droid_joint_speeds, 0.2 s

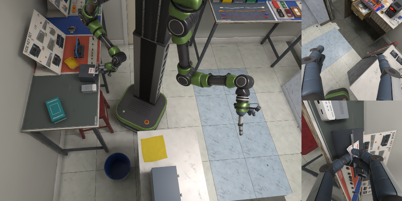R joints -68 -42 114 -18 -90 136, 188 -292 79, 39 -82 -42, 18 -38 91, 0, tips 0 -6 144, 12 7 146, -12 7 146. L joints 82 12 118 46 -91 89, 252 739 346, 20 61 -77, 97 -23 7, 126, tips 0 75 145, 12 -74 147, -12 -74 147. Torso joints 779. Base. Camera 856 377 1332, -44 -14 -89, -43 90 6

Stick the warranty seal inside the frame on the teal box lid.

[-0.01, 0.00, 0.00, 0.00, -0.01, 0.01, 1.00, 0.000, 0.000, 0.000, 0.000, 0.000, 0.000, 0.000, 0.000, 0.000, 0.00, 0.00, 0.00, 0.00, 0.00, 0.00, 0.00, 0.000, 0.000, 0.000, 0.000, 0.000, 0.000, 0.000, 0.000, 0.000, 0.000, 0.000, 0.000, 0.00]
